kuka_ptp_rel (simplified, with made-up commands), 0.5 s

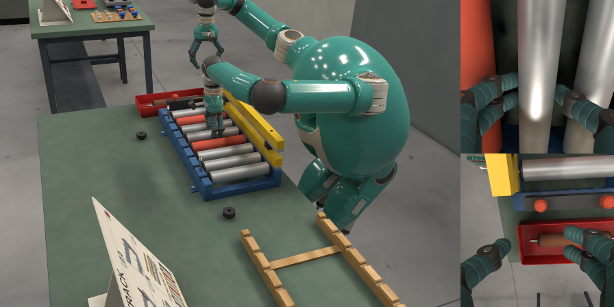R joints 114 102 -59 121 117 -103 52, 383 -322 209, -1 0 -100, 100 -1 -1, 55, tips 0 -36 145, 12 35 146, -12 36 147. L joints 121 32 -80 93 -83 85 -3, 450 -63 58, 0 0 -100, -1 -100 0, 31, tips 0 24 145, 12 -24 146, -12 -24 146. Torso joints 386. Base. Camera 927 1214 796, -34 -79 -51, -93 37 3

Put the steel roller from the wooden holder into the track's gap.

R: PTP_REL {A1 0.04, A2 0.01, A3 0.04, A4 -0.07, A5 0.03, A6 -0.07, A7 -0.04}
R: GRIP(38.5)
R: SET_thumb({thumb_x 0.0, thumb_y 10.6, thumb_z -1.2})
R: SET_index({index_x 0.0, index_y -10.0, index_z -0.7})
R: SET_middle({middle_x 0.0, middle_y -9.3, middle_z -0.7})
L: PTP_REL {A1 0.04, A2 -0.20, A3 -0.10, A4 -0.17, A5 0.05, A6 0.09, A7 0.43}
L: GRIP(36.0)
L: SET_thumb({thumb_x 0.0, thumb_y 33.0, thumb_z 14.4})
L: SET_index({index_x 0.0, index_y -28.2, index_z 10.0})
L: SET_middle({middle_x 0.0, middle_y -28.3, middle_z 9.9})
